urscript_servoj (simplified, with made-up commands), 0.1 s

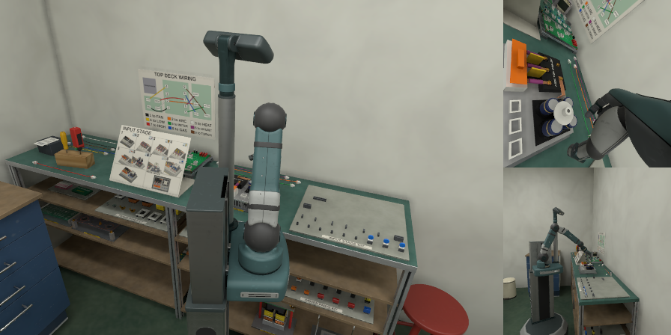R joints -86 16 112 13 -21, 101 551 174, 22 5 -97, -21 98 1, 38, tips 16 10 125, 15 82 126, 6 44 74. Torso joints 608. Base. Camera 2 -777 867, 2 89 -45, 100 0 4
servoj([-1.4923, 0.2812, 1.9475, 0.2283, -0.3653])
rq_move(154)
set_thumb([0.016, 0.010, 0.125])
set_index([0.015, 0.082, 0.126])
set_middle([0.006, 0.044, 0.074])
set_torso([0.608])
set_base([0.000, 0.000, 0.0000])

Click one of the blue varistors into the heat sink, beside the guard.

servoj([-1.4876, 0.2757, 1.9512, 0.2324, -0.3694])
rq_move(192)
set_thumb([0.016, 0.020, 0.125])
set_index([0.015, 0.071, 0.126])
set_middle([0.006, 0.043, 0.075])
set_base([0.000, 0.000, 0.0002])
